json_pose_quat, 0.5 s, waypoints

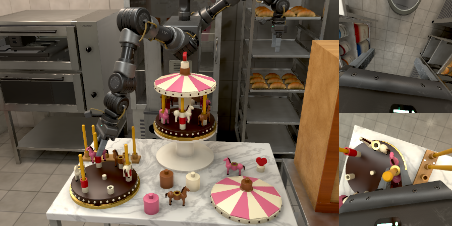R -222 -725 103, -36 -23 -90, -55 84 0, 25. L 527 -25 363, 0 0 -100, 0 100 0, 110. Base. Camera 213 -1803 755, -13 91 -40, 99 13 -2
{"right": {"position": [-0.222, -0.725, 0.103], "rotation": [0.211, 0.278, -0.935, 0.063], "gripper": 0.025}, "left": {"position": [0.527, -0.025, 0.363], "rotation": [0.000, 0.000, -1.000, 0.000], "gripper": 0.110}, "base": [0.000, 0.000, 0.000]}

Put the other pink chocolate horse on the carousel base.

{"right": {"position": [-0.222, -0.725, 0.101], "gripper": 0.038}}
